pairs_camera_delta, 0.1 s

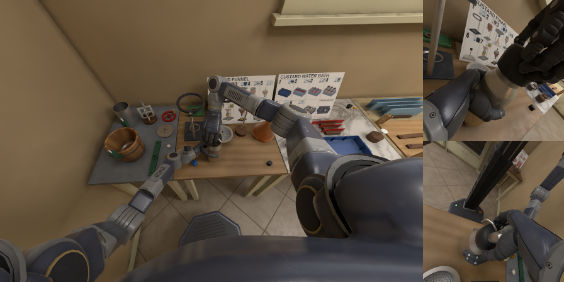R 18 -18 679, -1 55 84, -20 82 -54, 65, tips 16 5 125, 21 86 126, 4 86 126, -13 80 122, -27 84 109. L 30 46 776, 93 26 25, -9 84 -54, 65, tips 15 -7 124, 22 -85 125, 5 -87 125, -12 -90 121, -27 -90 109. Base. Head -13 57. Camera 768, 0 -55 -84

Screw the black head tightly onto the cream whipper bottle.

R: position x=+0 y=+1 z=+4 rotation rx=+0.3 ry=+0.5 rz=+0.2 grip=-18 thumb thumb_x=+3 thumb_y=+44 thumb_z=-10 index index_x=-1 index_y=-22 index_z=-3 middle middle_x=+1 middle_y=-11 middle_z=-3 ring ring_x=+0 ring_y=+3 ring_z=+0 little little_x=+0 little_y=+0 little_z=+0 | L: position x=+0 y=+0 z=+0 rotation rx=-0.4 ry=+0.2 rz=-0.1 grip=-15 thumb thumb_x=+1 thumb_y=-55 thumb_z=-15 index index_x=-1 index_y=+27 index_z=-3 middle middle_x=+0 middle_y=+15 middle_z=-3 ring ring_x=+0 ring_y=+10 ring_z=+0 little little_x=+1 little_y=+5 little_z=+1 | base forward=+0 left=+0 turn_left=+0.0 | head pan=+0.0 tilt=-0.1
